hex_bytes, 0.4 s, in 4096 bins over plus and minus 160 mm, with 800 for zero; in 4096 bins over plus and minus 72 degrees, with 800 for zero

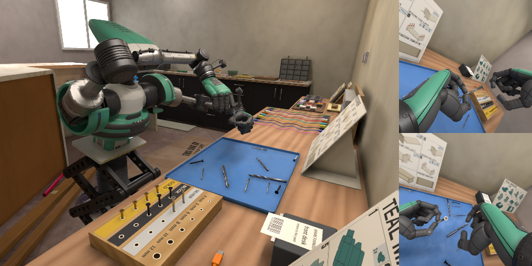R 95 216 862, 12 99 2, 59 -5 -80, 12, tips 17 28 107, 18 66 108, 7 44 74, -10 40 66, -21 39 60. L 145 265 898, -64 12 -76, -76 1 65, 0, tips 18 -37 106, 19 -53 108, 6 -44 65, -10 -42 58, -21 -41 52. Base. Camera 426, 1 32 95, 100 -4 0

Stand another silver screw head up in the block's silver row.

8127F97FA8008067FCDFF80080080080080080080080080080080080080080080080A7FC80380E80C7F1FFF800800800800800800800800800800800800800800800800800800
